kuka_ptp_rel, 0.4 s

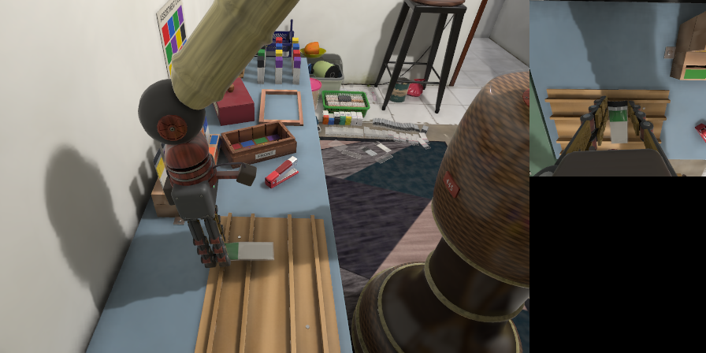R joints -13 50 22 66 2 49 10, 693 158 59, -12 0 -99, 2 -100 0, 40. Torso joints 262. Camera 611 537 553, -1 -76 -65, -100 1 0

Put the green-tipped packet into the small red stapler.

PTP_REL {A1 5.04, A2 -8.74, A3 4.82, A4 10.25, A5 -2.22, A6 -6.37, A7 -12.41}
GRIP(38.6)
